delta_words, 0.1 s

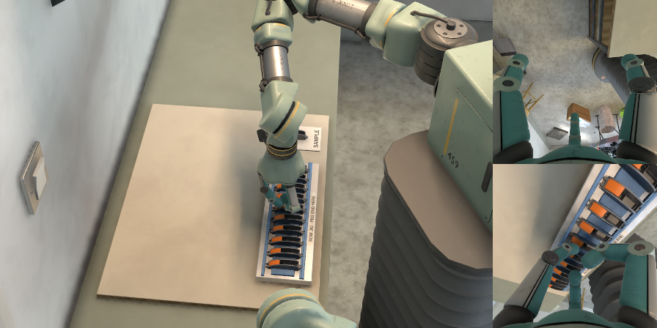R 60 1231 1105, 0 100 0, 99 0 -11, 10, tips 0 0 147, 16 10 109, -16 10 108. L 49 1007 497, 0 100 0, -31 0 95, 142, tips 0 82 147, 71 -41 147, -71 -41 147. Base. Camera 2113, -1 71 70, 100 1 0

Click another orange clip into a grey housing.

R right 1 down 6 away 7 open 1t500500500i500499500m500500501 L right 0 B500500500
